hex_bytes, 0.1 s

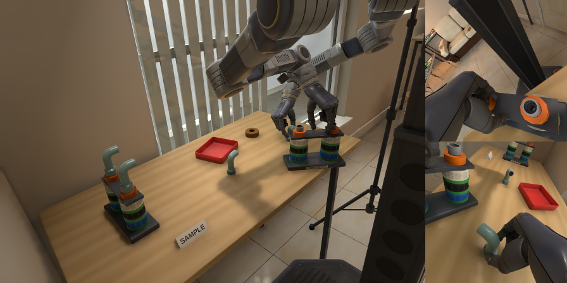R 258 505 977, 19 93 -31, -86 0 -52, 9, tips 15 29 125, 15 61 126, 7 45 63, -10 42 57, -21 41 51. L 312 403 807, 0 100 0, -61 1 80, 17, tips 15 -26 124, 14 -73 126, 6 -44 74, -10 -40 66, -21 -39 59. Base. Camera 534, -4 46 89, 100 9 0

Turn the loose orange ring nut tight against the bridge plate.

8017FC801800800800FFF800800800800800800800800800800800800800800800800800800800800800D768077C67F38198697F2800800800800800800800800800800800800
